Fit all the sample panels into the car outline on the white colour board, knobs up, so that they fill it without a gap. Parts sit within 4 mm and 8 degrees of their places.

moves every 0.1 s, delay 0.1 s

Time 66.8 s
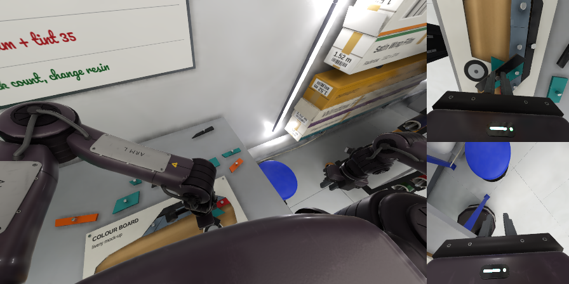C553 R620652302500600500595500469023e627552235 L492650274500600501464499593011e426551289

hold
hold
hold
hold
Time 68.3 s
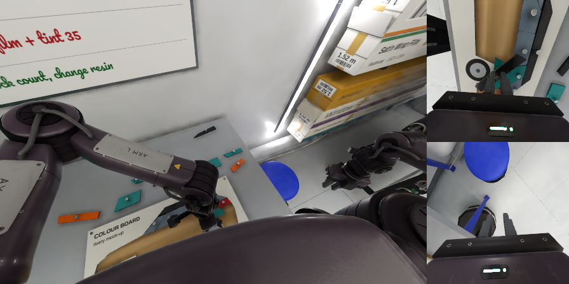C553 R621651302500600500594500467023e627552237 L493650274499600500459500591011e426551288

B498501550
B498502559
B498502566
B497501571
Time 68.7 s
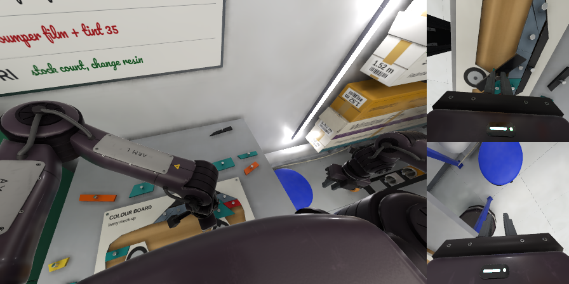C553 R621651303500600500594500467023e627552235 L493650274499600500459500591011e428551289

B497501575
B497502577
B497502577
B497502576
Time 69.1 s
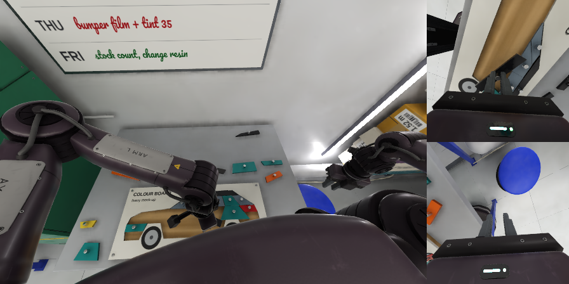C553 R621651302500600500594500467023e626552239 L493650274499600500459500591011e425551286

B497502574
B497502569
B498501563
B498501555
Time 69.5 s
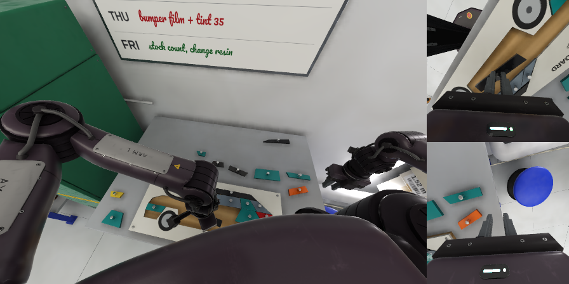C553 R621651302500600500594500467023e627552238 L493650274500600500459500591011e426551287

B498501546
B499501537
B499500526
B499500515
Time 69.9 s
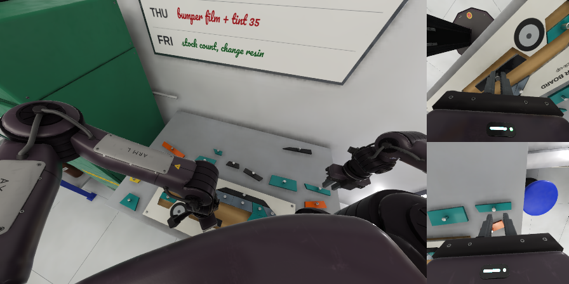C553 R621651302500600500594500467023e627552236 L493650274500600500459500591011e428551288

hold
hold
hold
hold
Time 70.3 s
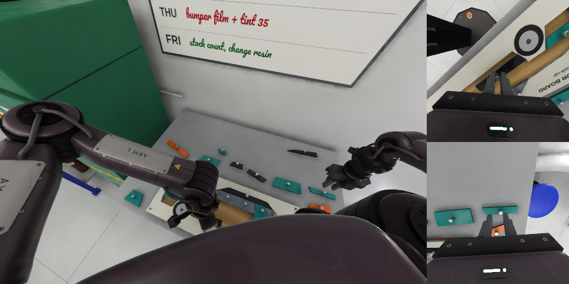C553 R621651302500600500594500467023e627552235 L493650274499600500459500591011e428551289

hold
R501505495500501500500 L501505499500501500500
R504511491500502500500 L504511498
R503514492501502500500 L504515498
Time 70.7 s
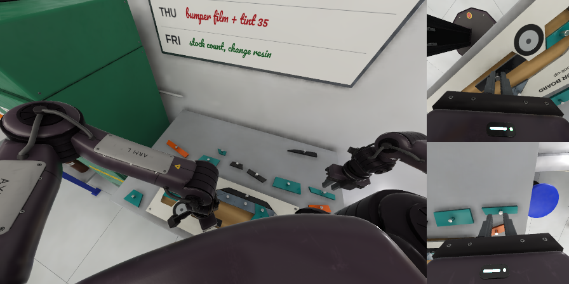C553 R622653301500600499594500466023e627552235 L494652274499600499460500592011e430553289

R501515496 L501517499
R499515498500500500500 L499516499
R499513499 L498513499
R499512499 L497509498
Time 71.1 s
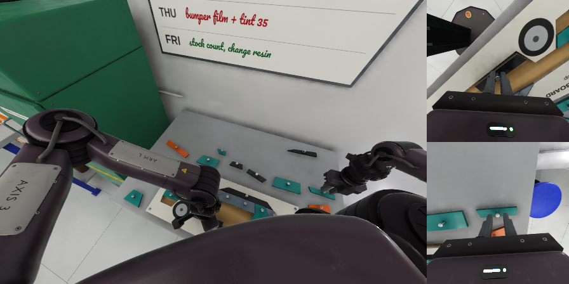C553 R622660300500600500594500465023e627552237 L494659274499600499460500592011e430557290

R500511498 L497505497
R500506498 L498502497
Re501503501
hold
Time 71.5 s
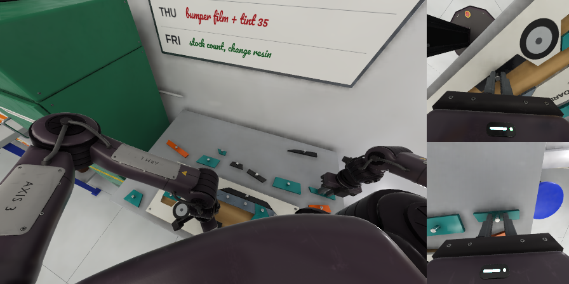C553 R622664300500600500594500465023e628552239 L493661273499600500460500592011e430558289

hold
L499500499500501500500
hold
R499499499 L499500498500500500500
